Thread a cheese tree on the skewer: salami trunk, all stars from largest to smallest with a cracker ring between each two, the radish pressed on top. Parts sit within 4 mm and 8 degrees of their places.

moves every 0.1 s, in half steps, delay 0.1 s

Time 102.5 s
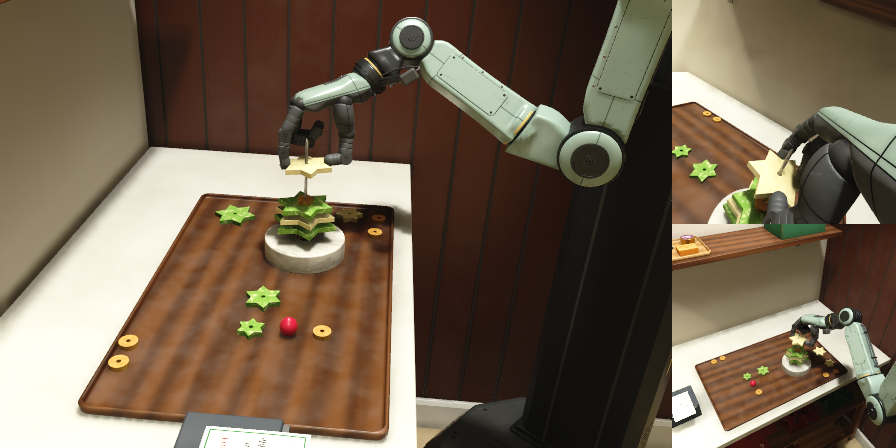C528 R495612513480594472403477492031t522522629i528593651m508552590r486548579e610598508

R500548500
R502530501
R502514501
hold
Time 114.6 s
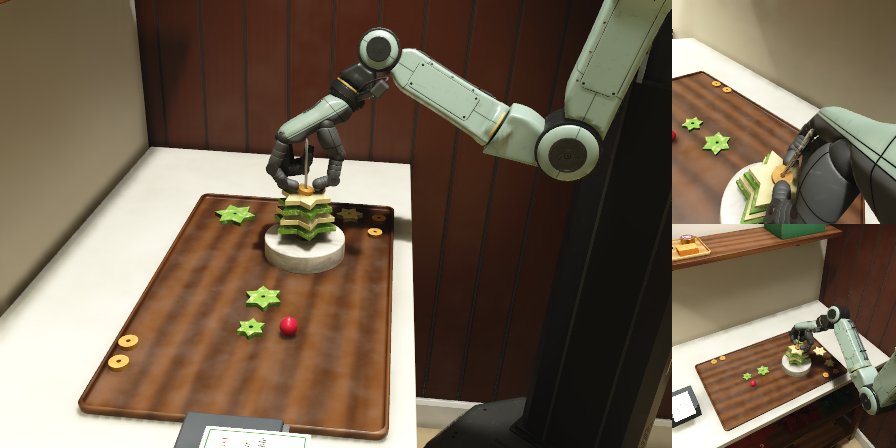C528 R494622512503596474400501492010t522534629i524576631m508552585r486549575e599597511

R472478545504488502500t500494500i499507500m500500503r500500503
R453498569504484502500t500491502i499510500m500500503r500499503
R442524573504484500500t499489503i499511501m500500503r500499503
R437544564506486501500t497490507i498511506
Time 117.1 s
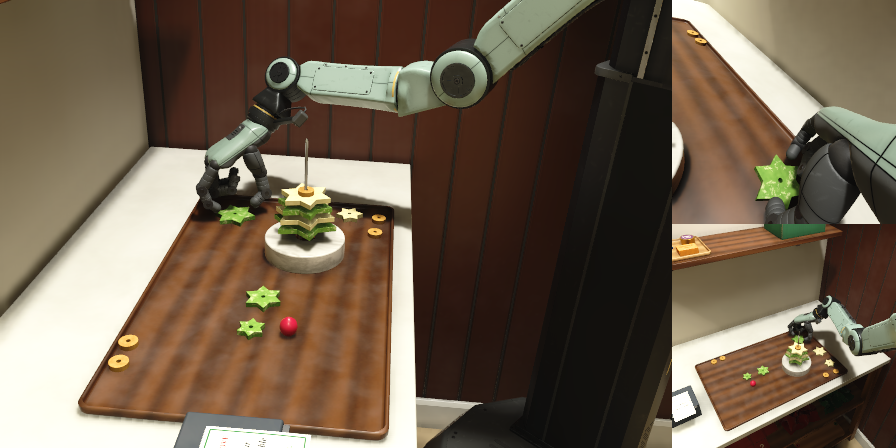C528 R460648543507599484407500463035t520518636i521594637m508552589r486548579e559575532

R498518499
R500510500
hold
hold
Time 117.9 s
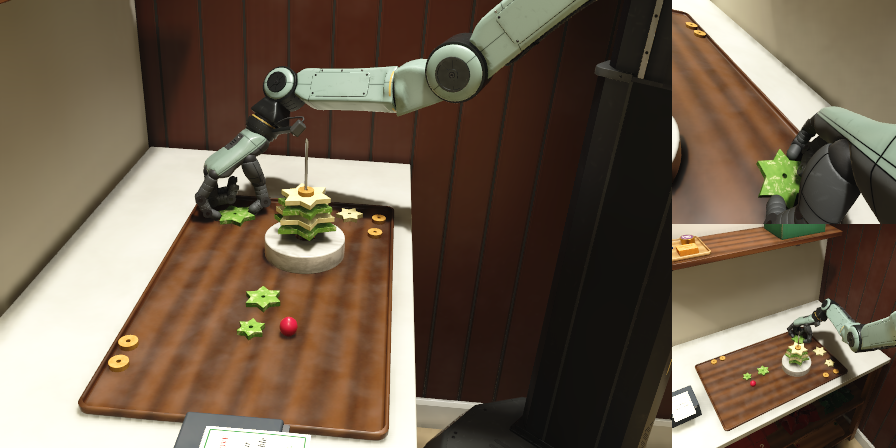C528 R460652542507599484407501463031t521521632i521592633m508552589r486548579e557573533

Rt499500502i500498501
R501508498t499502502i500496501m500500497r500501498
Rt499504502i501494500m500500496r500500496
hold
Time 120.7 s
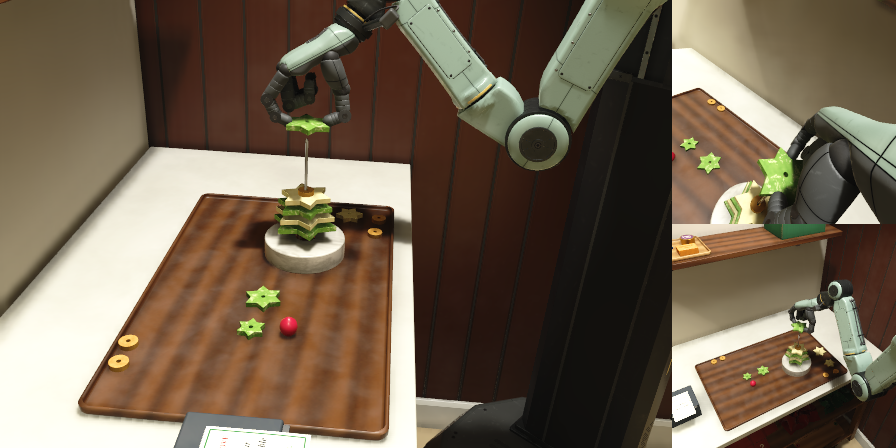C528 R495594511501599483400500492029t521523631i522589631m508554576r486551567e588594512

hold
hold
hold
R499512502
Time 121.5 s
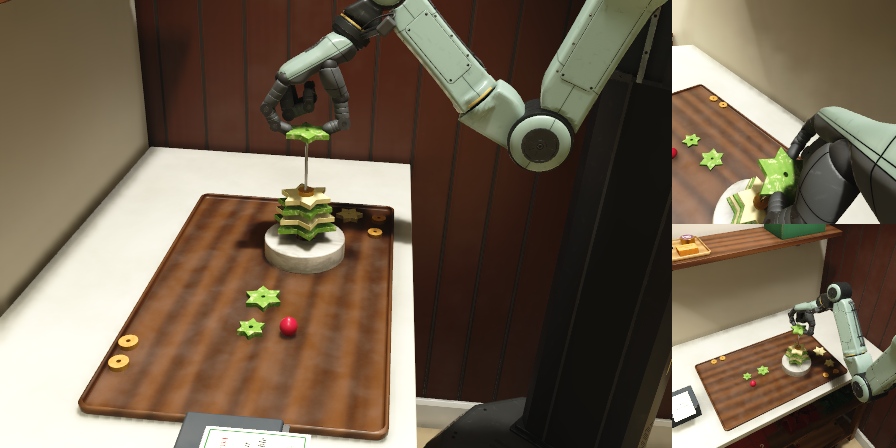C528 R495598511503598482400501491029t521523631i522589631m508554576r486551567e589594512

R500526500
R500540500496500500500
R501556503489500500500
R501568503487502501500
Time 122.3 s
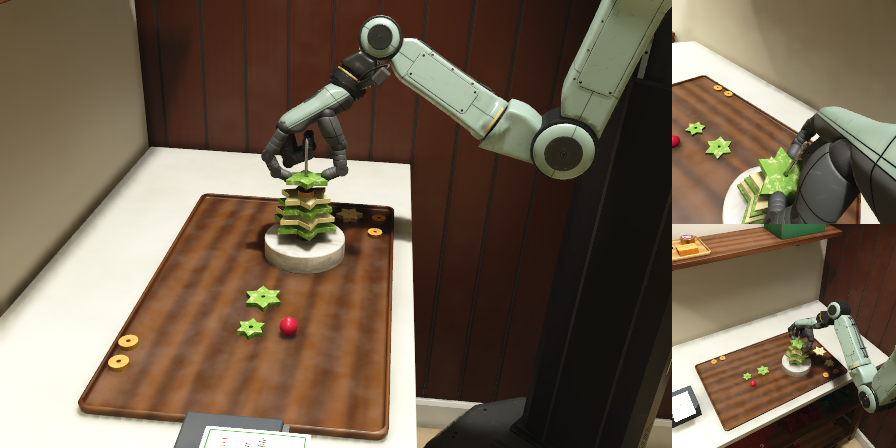C528 R495619511504596473400501491029t521523631i522589631m508554576r486551567e599597511

hold
hold
hold
R500500500
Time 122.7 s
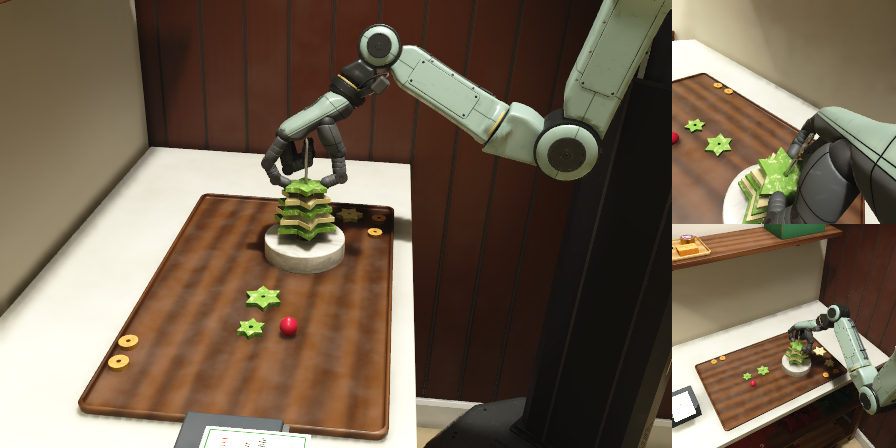C528 R495621511503596473400501492029t521523631i522589631m508554576r486551567e600597511

R500498500t501503499i500498500
R500490500t499500500i500499500
R500486500t500499501i500500501
R500488500t499499502i500501502
R501482503500502500500t498499503i500501503
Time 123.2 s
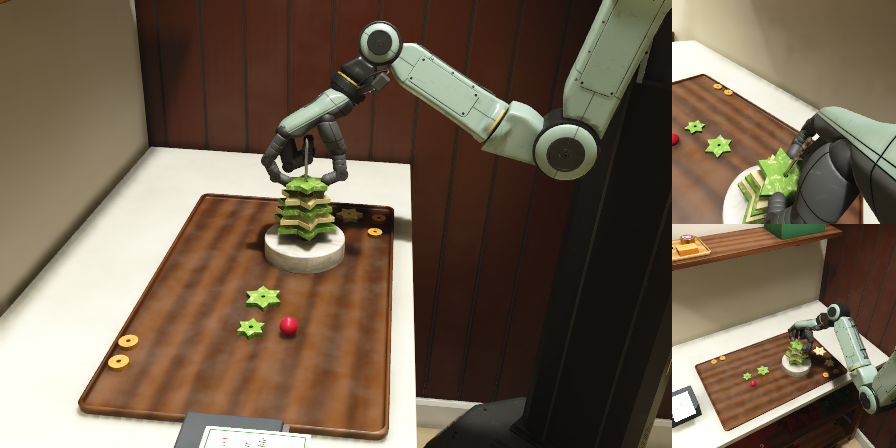C528 R495620511503596473400501492031t521522631i522590632m508554576r486551567e599597511

R500472504502506501500t499498504i499502504m500500501r500500501
R502470510502514501500t498497505i499503505m500499506r500498506
R505476518502526501500i499503503m500498509
R509486524504534500500m500498509r500499506
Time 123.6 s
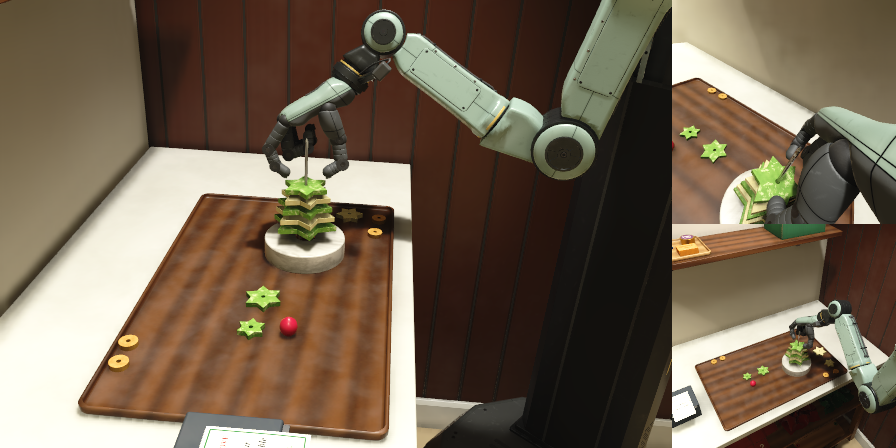C528 R495615512501597474400501497034t520519636i521593637m508554578r486551569e599597511

R516494524505536498500t500499500m500500507r500499507
R518502523505538498500t501499499r500499506
R520510524506538501500m500501503
R523516523507536499500t501500500r500500502
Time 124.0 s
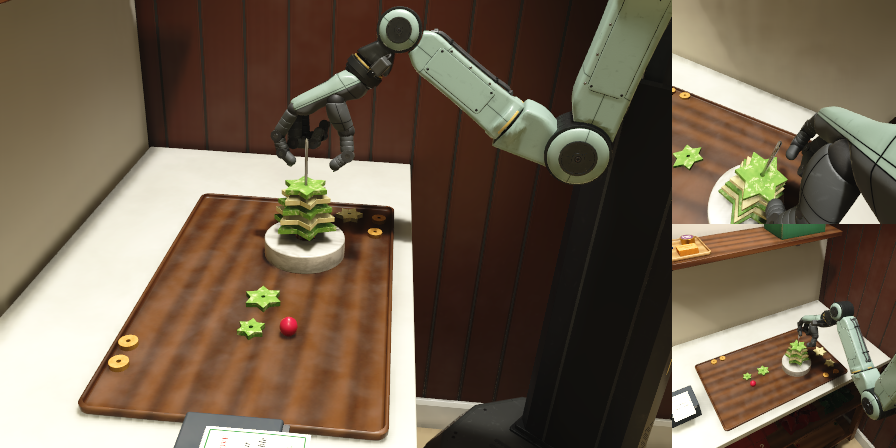C528 R498613518495597477403501525036t519518637i520594638m508552588r487548578e604598509

R524522521505536498500
R524528519505536498500
R525532517505536498500
R528536516506536496500
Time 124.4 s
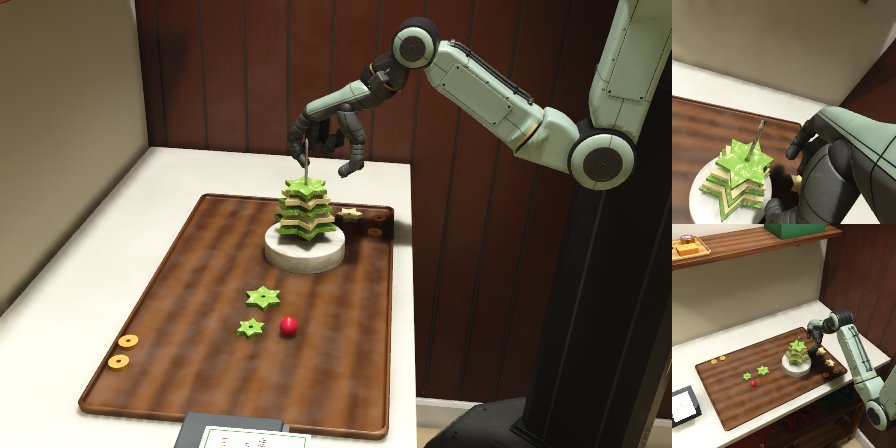C528 R502618523491598483414500550036t520518637i520594638m508553590r486548580e613599506

R529538513504536495500
R535542511504538495500
R537542510504538495500
R540544509503536497500
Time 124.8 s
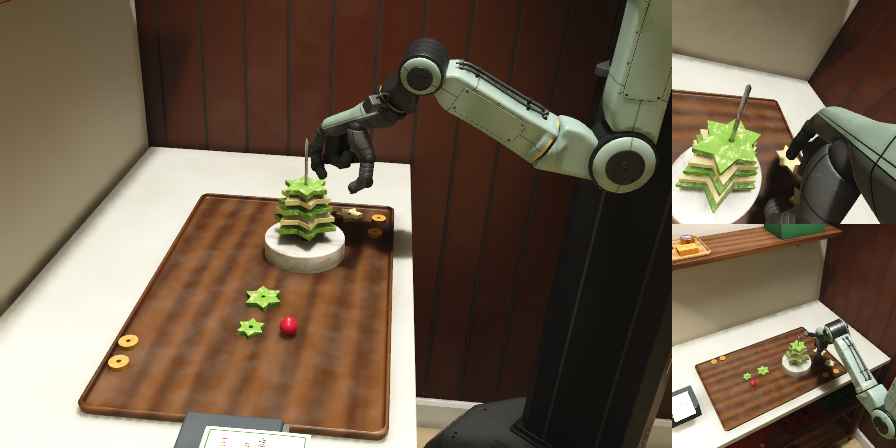C528 R510627527490599490434501575036t520518637i520594638m508553590r486548580e621599505

R541546507503536497500
R543548506504536495500
R546550505502536494500
R542548503502534496500
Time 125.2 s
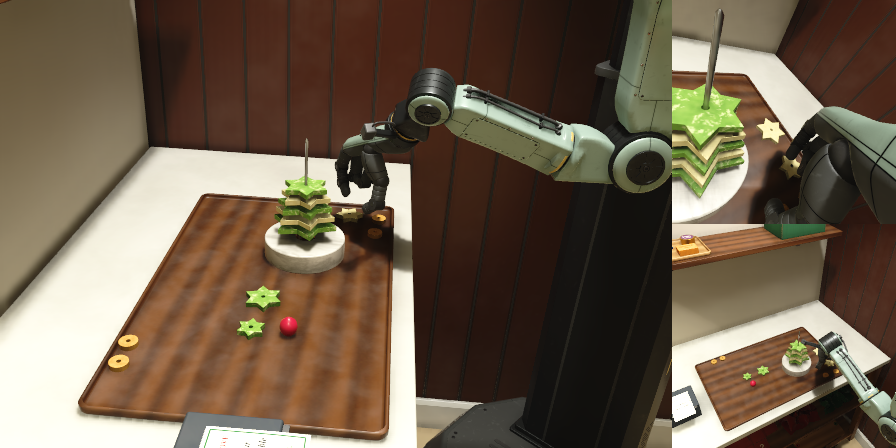C528 R518636528490599495454500589036t520518637i520594638m508553590r486548580e626599505

R536544502502530496500
R527536503502524496500
R515522500499514497500
R506510501498506499500
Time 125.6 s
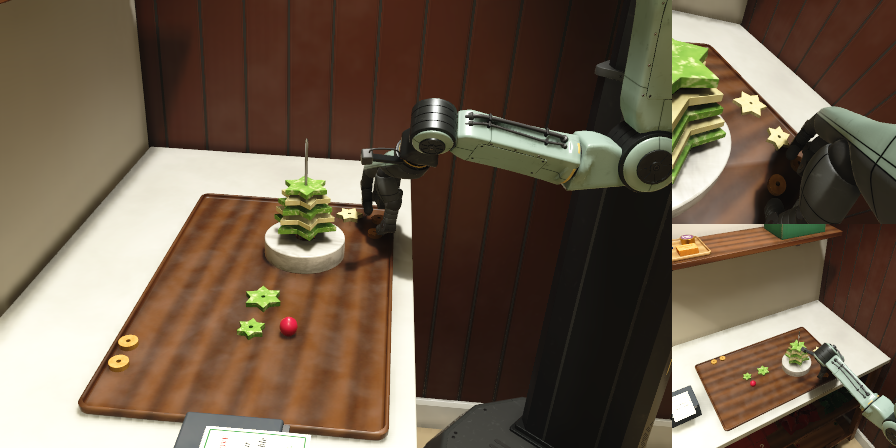C528 R526646529491600498476500597036t520518637i520594638m508553590r486548580e629598505

hold
hold
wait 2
Rt500502497i500499497
R500502500t502505491i502495492
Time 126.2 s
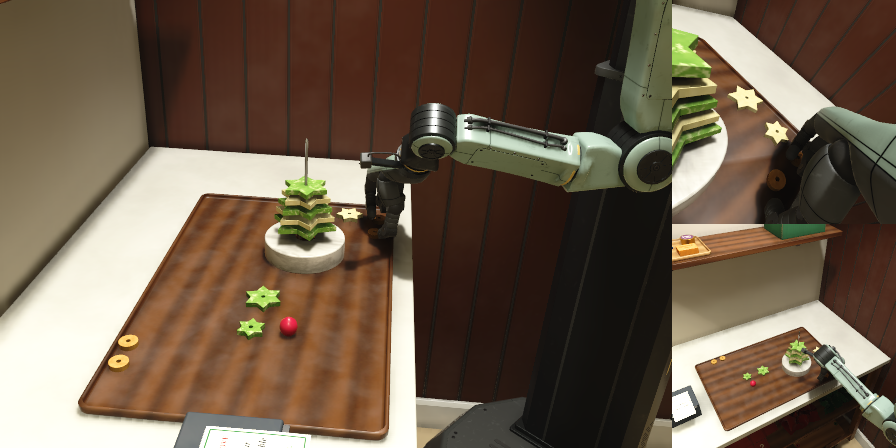C528 R527647529491600498479500598036t520518637i521594637m508553590r486548580e629598505

Rt502508492i502492493
R502502501t501504495i501496496
R502502501t500503499i500497499
R500504500t500501500i500497500
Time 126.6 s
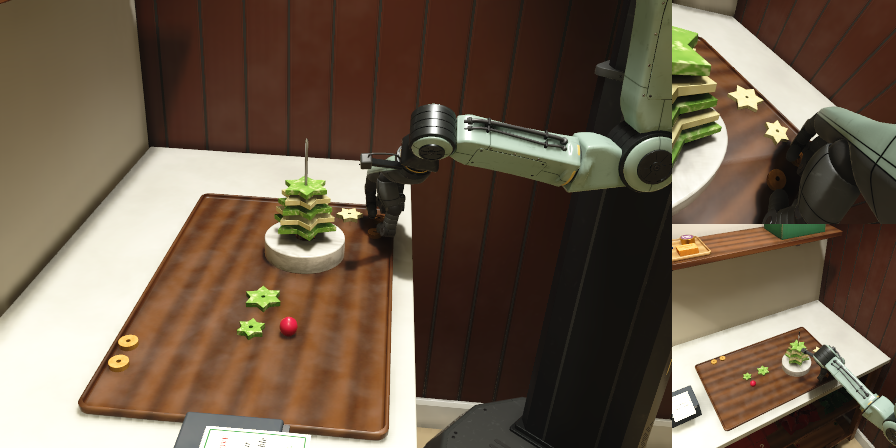C528 R527648529491600498479500598026t522525629i522587630m508553590r486548580e629598505

R499504502
R499504502t501502500
R502514501i500499500
R502524501t501504499i501497499m500500498r500500498
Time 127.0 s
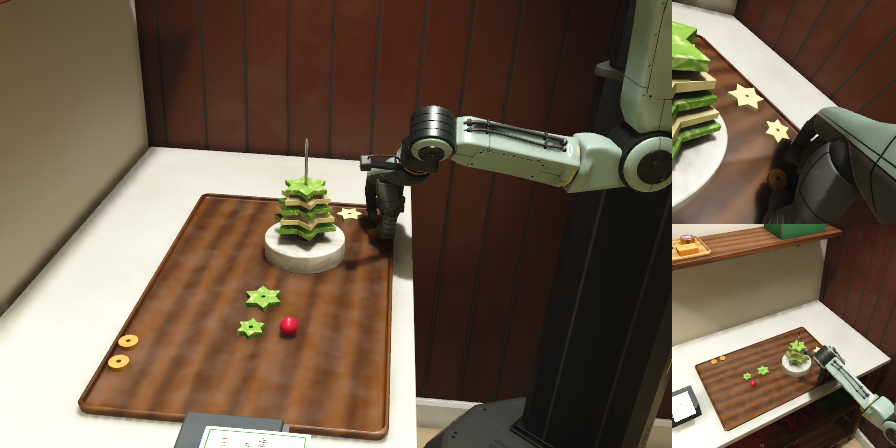C528 R527649530491600498479500598023t522526629i522584630m508553590r486548580e629598505

R500524500t500502500i500499500m500499500r501500500
R500520500i500501500r500500501
R500512500m500500501r500500501
Ri500501500
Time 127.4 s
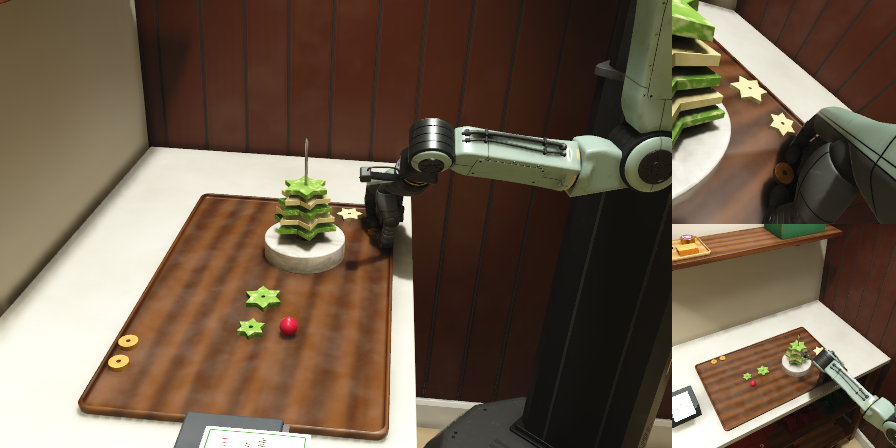C528 R527654530491600498478500598019t522529629i523583630m508552590r487548580e629598505

hold
hold
R500504500501500498500t500503500i500497501
R500506500t500505500i500496501
hold
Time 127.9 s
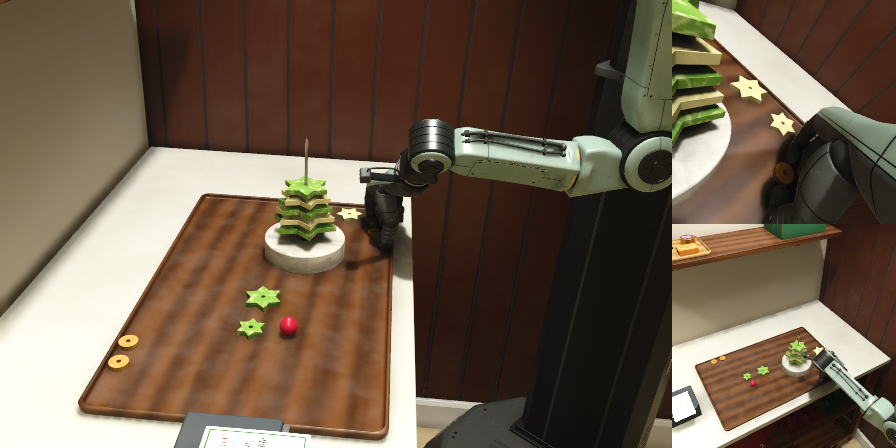C528 R527654530491600498479500598018t522530629i523583630m508552590r487548580e629598505

R501506498500500500500i501495500
hold
Rt500501500i501495500
Rt500502501i500496501
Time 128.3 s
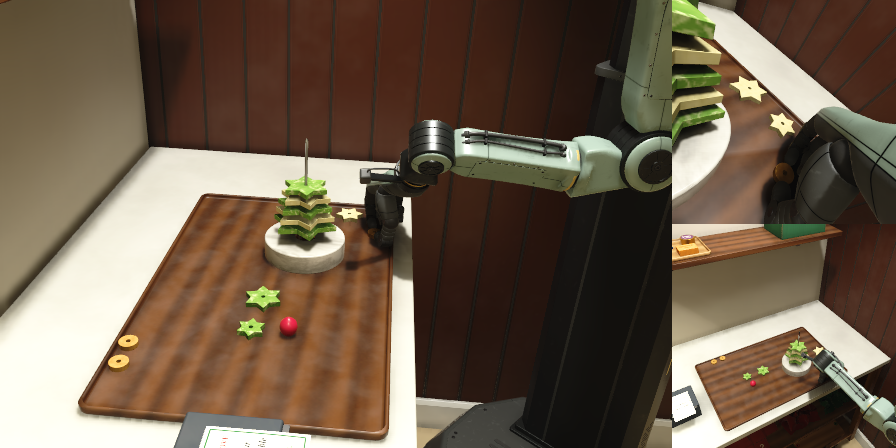C528 R527654530491600499479499598012t522534628i524578630m508552590r487548580e629598505

Rt500497500i499500500
Rt500498500m500500498r500500498
R501504498t500500499i500499500m500500497r500500497
R501492498t500501500m500500497r500500497
R498478499500498500500m500500497
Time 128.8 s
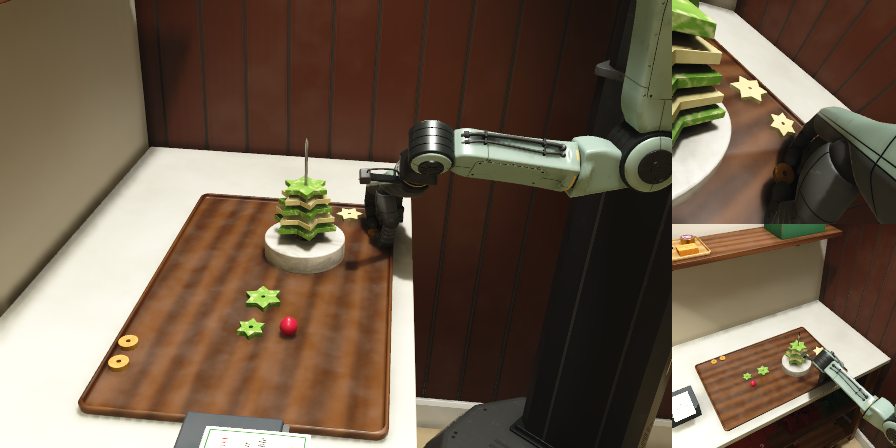C528 R527654530491600498479500598012t522533628i523578630m508553588r487548578e629598505

R489456500500490500500r500501498
R481440498500480500500i500498499
R475430498500472500500
R470426498500466500500
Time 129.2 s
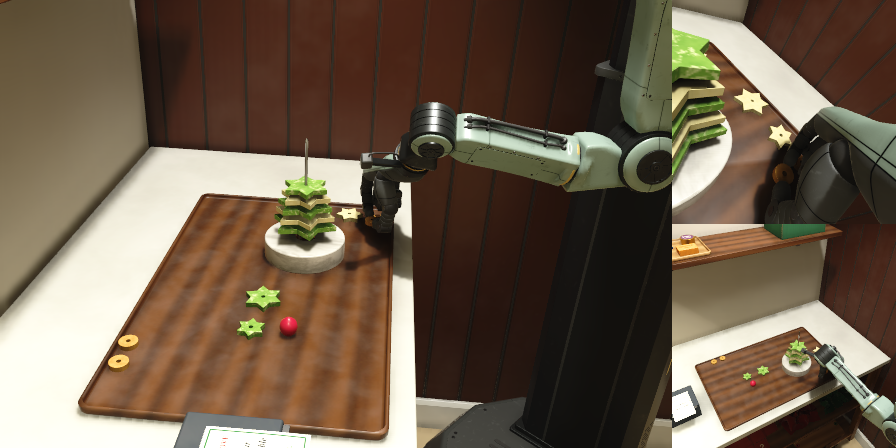C528 R525645530491600498471500596011t522534628i523577630m508553585r487549576e629598505

R468428499500464500500t500501500
R468434497500464500500i500499500
R469438495500464500500
R470442494500464500500
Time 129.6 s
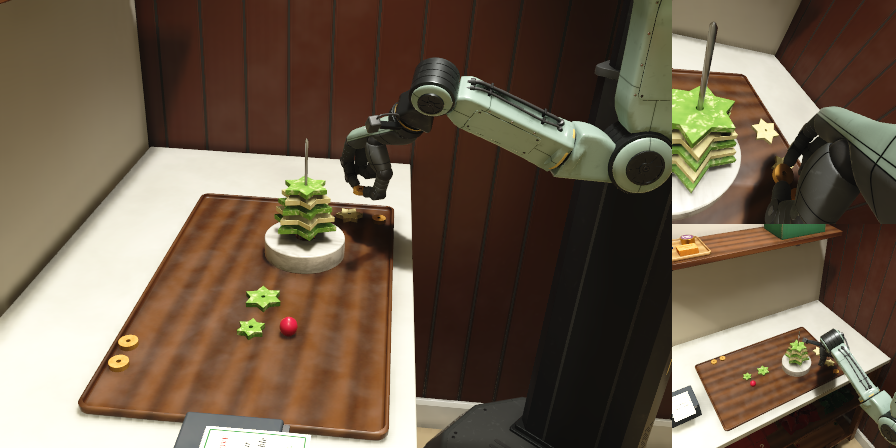C528 R518629529492600496447500585011t522534628i523576630m508553585r487549575e625599505

R468446493500466500500
R469450491500466500500
R469452487500464500500
R470454485500464500500
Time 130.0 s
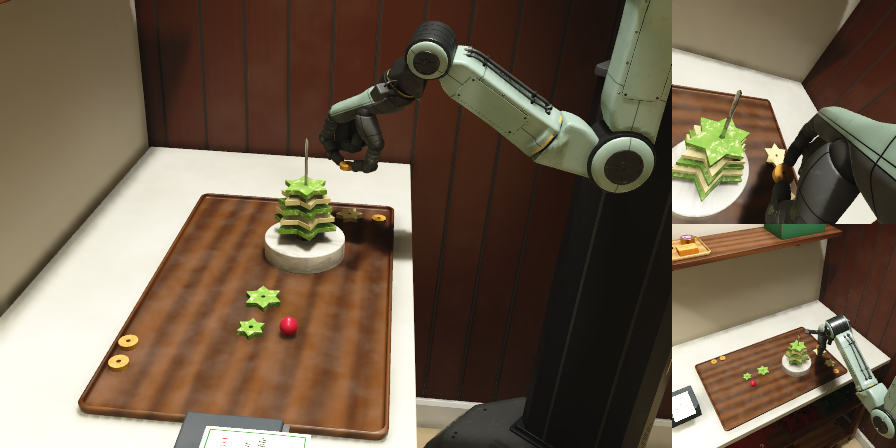C528 R512617527494600494426500567011t522535628i523577630m508553585r487549575e617599505

R470452483500464500500
R471452481498466499500
R473452482497466501500
R475454483499464502500
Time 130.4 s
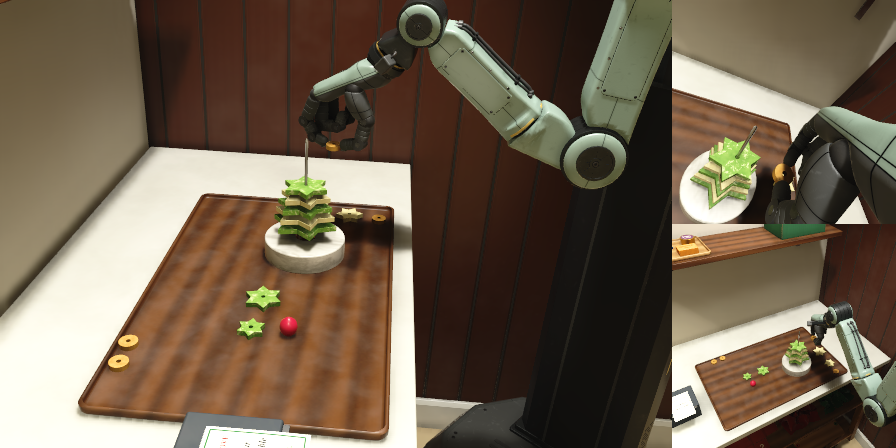C528 R505607523497600493411500545011t522535628i523577630m508553585r487549575e607598507

R476458485500464500500
R476464485498464499500
R476472485498466499500i500498500
R475480487500466500500
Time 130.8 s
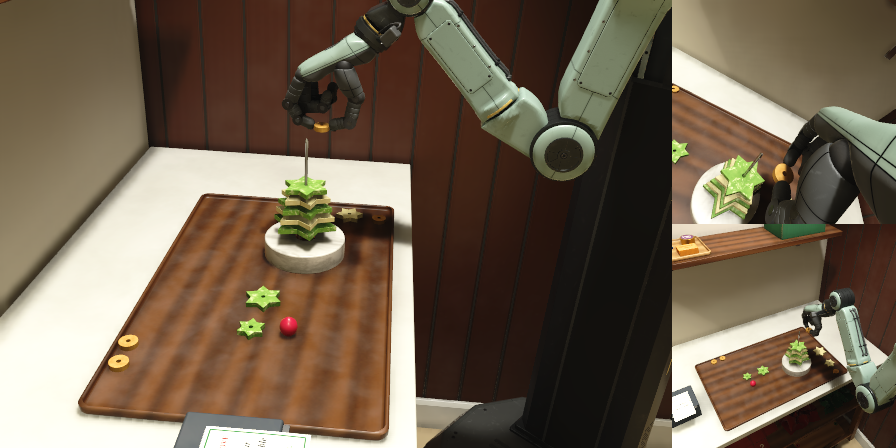C528 R500598520498600492402500518010t522535628i523577630m508553585r487549575e596596510

R479490489500470500500t500501500
R483496488498476499500
R489500491498484499500
R493502495499492502500
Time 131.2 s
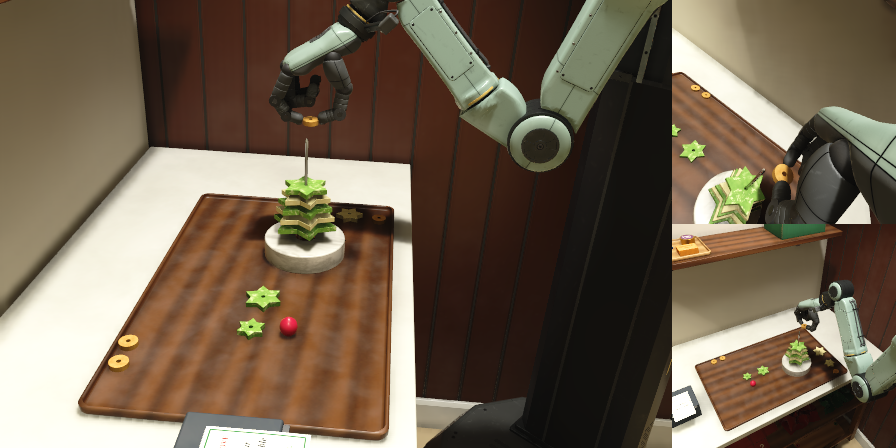C528 R495595517501600492400500496010t522535629i523576631m508552585r487549575e588594512

R498500499499496502500
R500500500
hold
hold
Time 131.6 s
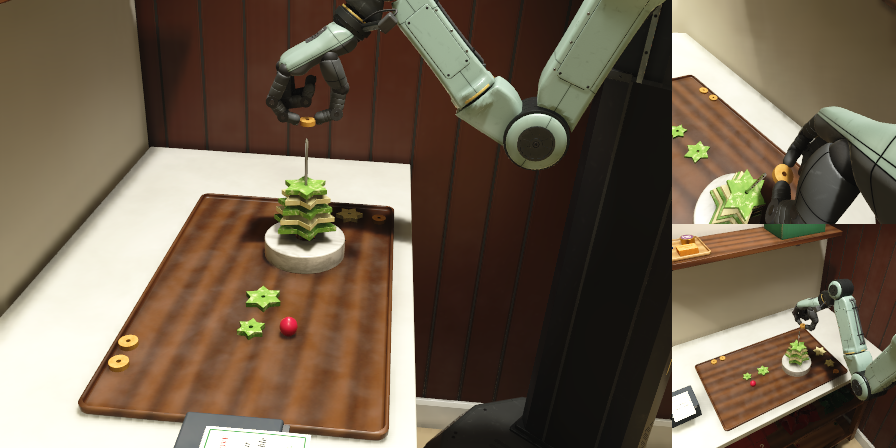C528 R494595516501600491400500491010t522535629i523576631m508552585r487549575e587594513

R501502492
R502502486
R501504483
R501508483
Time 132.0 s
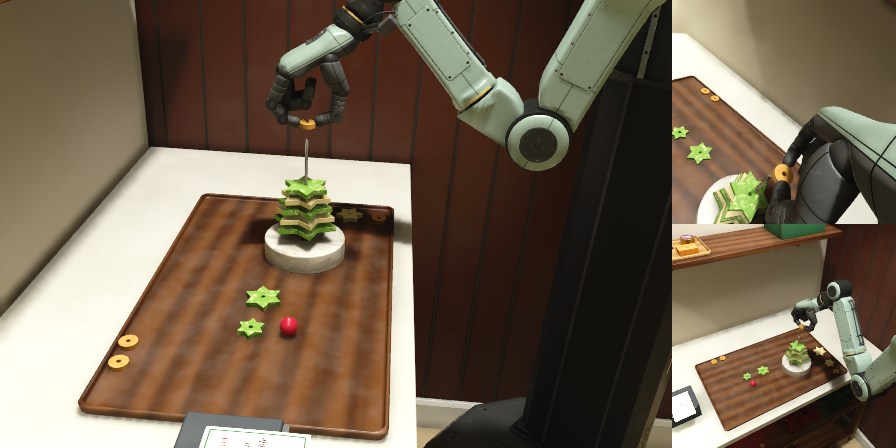C528 R494595514501600491400500491010t522535629i523576631m508552585r487549575e588594512

R501512487
R499514493
R499516497
R500520500
